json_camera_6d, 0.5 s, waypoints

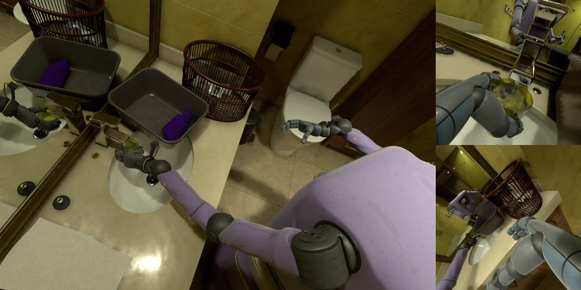R 303 -42 1028, -79 52 -32, -59 -52 61, 83, tips 17 -11 104, 26 92 107, 7 92 107. L -346 18 1016, -31 -40 86, 95 -17 26, 49, tips 17 -8 105, 26 -73 106, 7 -73 106. Camera 937, 23 -52 -82
{"right": {"position": [0.303, -0.042, 1.028], "rotation": [-0.151, -0.674, -0.723, -0.594, -0.523, 0.611], "gripper": 0.083, "thumb": [0.017, -0.011, 0.104], "index": [0.026, 0.092, 0.107], "middle": [0.007, 0.092, 0.107]}, "left": {"position": [-0.346, 0.018, 1.016], "rotation": [-0.041, -0.902, -0.429, 0.950, -0.168, 0.264], "gripper": 0.049, "thumb": [0.017, -0.008, 0.105], "index": [0.026, -0.073, 0.106], "middle": [0.007, -0.073, 0.106]}}

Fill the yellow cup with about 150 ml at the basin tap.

{"right": {"position": [0.304, -0.042, 1.027], "rotation": [-0.149, -0.674, -0.724, -0.594, -0.524, 0.610], "gripper": 0.083, "thumb": [0.017, -0.011, 0.104], "index": [0.026, 0.092, 0.107], "middle": [0.007, 0.092, 0.107]}, "left": {"position": [-0.299, 0.021, 0.979], "rotation": [0.059, -0.881, -0.470, 0.933, -0.119, 0.339], "gripper": 0.034, "thumb": [0.019, -0.034, 0.101], "index": [0.026, -0.052, 0.101], "middle": [0.007, -0.061, 0.104]}}
